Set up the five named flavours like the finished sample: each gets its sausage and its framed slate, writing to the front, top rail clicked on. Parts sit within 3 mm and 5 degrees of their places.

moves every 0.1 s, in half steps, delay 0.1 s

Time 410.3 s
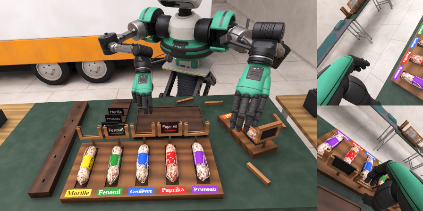C535 R479628427502600495499495400024t515528624i524566625m506566625r490540566l479539560e427592522 L550595368500600500549500587096t515512623i521394624m504394625r487393622l472396602e604586450

R410532575506502501500
R408532576504504500500
R408532576504502500500e446508595
R408532576504502500500e454502597
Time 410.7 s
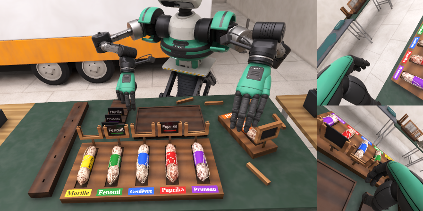C535 R461634441501600497497497400024t515528624i524566625m506566625r490540566l479539560e415595540 L550595368500600500549500587096t515512623i521394624m504394625r487393622l472396602e604586450

R408530576504502502500e461500597
R409530577504504502500e470500599
R417528571
R430522558504502500500 L500498500
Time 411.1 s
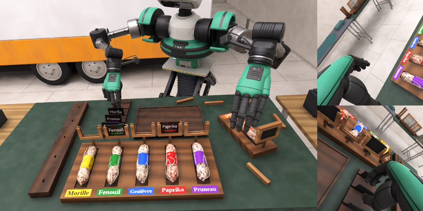C535 R443640456500600498496498400024t515528624i524566625m506566625r490540566l479539560e409595560 L550595368500600500549500587096t515512623i521394624m504394625r487393622l472396602e604586450

R453516538
R478506518
hold
hold
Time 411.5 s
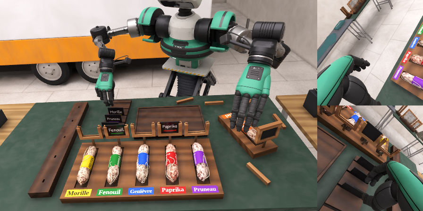C535 R436642461500600500495500400024t515528624i524566625m506566625r490540566l479539560e408595566 L550595368500600500549500587096t515512623i521394624m504394625r487393622l472396602e604586450

hold
R500514500503498498500t500502500i500497500m500498500
R500530500507496493500t500501500i500499500m500499500
R502542499t501507499i499497499m500497499r500500499l500500499
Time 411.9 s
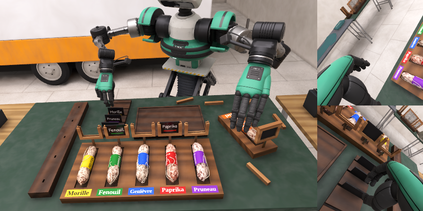C535 R437645461502600502497502400021t515529624i524565625m506565625r490540566l479539560e408596565 L550595368500600500549500587096t515512623i521394624m504394625r487393622l472396602e604586450

R499542498t500503500i500498500m500497500r499500500l500501500
R500540500t500504499i500498499l500500499
R500532500t499498501i500500501m500500501r500500501l500500501
R501518502t500501500i500499500m500499500r501500500l500499500
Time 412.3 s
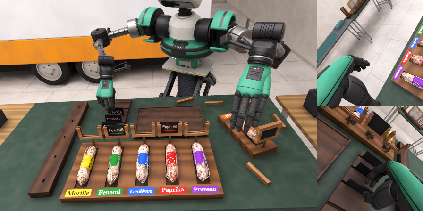C535 R437653461503600503497504400015t515533623i524563625m506563625r490540566l479539559e408598565 L550595368500600500549500587096t515512623i521394624m504394625r487393622l472396602e604586450

R500506500t501508498i499496499m500496498r500501498l500500498
Rt500501500i500499500m500499500r500501500l501500500
Ri500499501m500499501r500500501l500500501
Rt499499502i501498501m500497501
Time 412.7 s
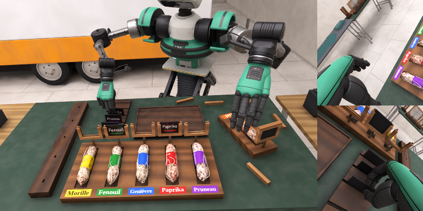C535 R437654461503600503497503400012t515534623i523561625m506561625r490540566l479539559e409599565 L550595368500600500549500587096t515512623i521394624m504394625r487393622l472396602e604586450

R500500500t500502501i500495500m500495500
Rt500504500i500494500m500495500
Rt500505500i500494500m500495500
Rt500505500i500494500m500495500
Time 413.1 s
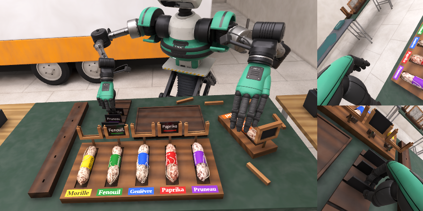C535 R437654461503600503497503400003t515537624i524555626m506555625r490540566l478539560e409599565 L550595368500600500549500587096t515512623i521394624m504394625r487393622l472396602e604586450

Rt500501500m500497500
Rt500506497i499497498m500498498r500500499l501500499
Rt501514495i498495497m499496497r500500497l501500497
Rt502518493i498493497m499494496
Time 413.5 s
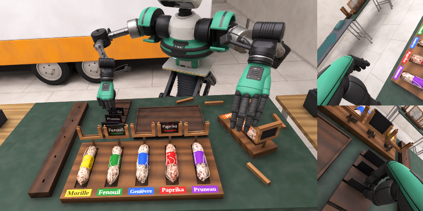C535 R437654461503600503497503400000t515538624i524553625m506553625r490540565l479539558e409599565 L550595368500600500549500587096t515512623i521394624m504394625r487393622l472396602e604586450

Ri498492497r500500497l501500497
Ri498491496m500492496r500500497l501501497
R500488500r500500497
R500468500r500500497l500500498
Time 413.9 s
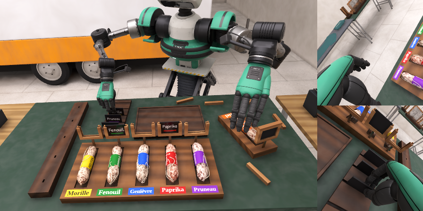C535 R437653461503600503497503400000t515539624i524553625m506553625r491540561l480540555e409599565 L550595368500600500549500587096t515512623i521394624m504394625r487393622l472396602e604586450

R496444490i498491497m499493497r500500497l500500498
R493428474e499474475
R489418455500498500500
R487412445497498499500r499501498l500501499
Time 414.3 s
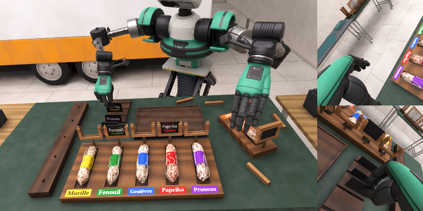C535 R435641456503600503497503400000t515539624i524553626m506554625r491540558l479540553e408594561 L550595368500600500549500587096t515512623i521394624m504394625r487393622l472396602e604587450

R484412440496498500500
R483412438496498500500
R481418432496498500500r500501499l500501499
R480428423494498499500
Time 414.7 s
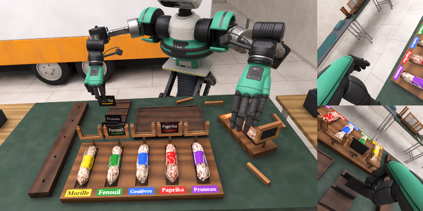C535 R431624443503600501499501400000t515539624i524553626m506554625r490541557l479541552e411590549 L550595368500600500549500587096t515512623i521394624m504394625r487393622l472396602e604587450

R477446413493498500500e531474424
R474464405494498501500r500502499e539476419
R472484402494498501500e548482414
R473508399496498500500
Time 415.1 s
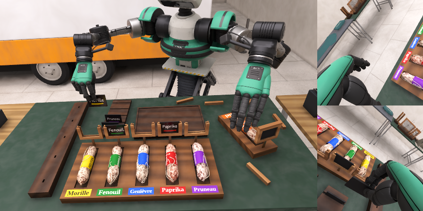C535 R427616425503600497501497400000t515539624i524553626m506554625r490543556l478542551e419586533 L550595368500600500549500587096t515512623i521394624m504394625r487393622l472396602e604586450

R474520408494498501500
R480522426
R484516451
R492508476496500500500
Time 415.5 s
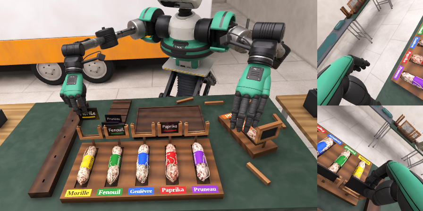C535 R423620409503600496502496400000t515539624i524553626m506554625r490543556l478542551e431585518 L550595368500600500549500587096t515512623i521394624m504394625r487393622l472396602e604587450

hold
R498500501498500501500
hold
hold
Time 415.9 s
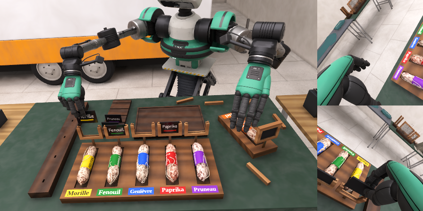C535 R422620408503600494502494400000t515539624i524553626m506554625r490543556l478542551e432585517 L550595368500600500549500587096t515512623i521394624m504394625r487393622l472396602e604586450

hold
hold
R497508499497502499500
R496516498496504498500
R498516497
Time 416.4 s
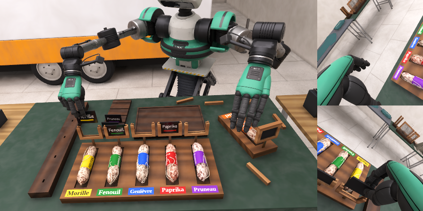C535 R422621408503600493501493400000t515539624i524553626m506554625r490543556l478542551e431586518 L550595368500600500549500587096t515512623i521394624m504394625r487393622l472396602e604587450

R499506498
hold
hold
hold
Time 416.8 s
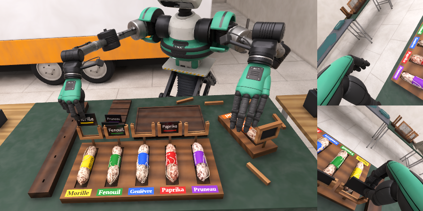C535 R422623408504600493500493400000t515539624i524553626m506554625r490543556l478542551e431587518 L550595368500600500549500587096t515512623i521394624m504394625r487393622l472396602e604587450

R500506500
R501512502
R501516502
R500512500498500501500
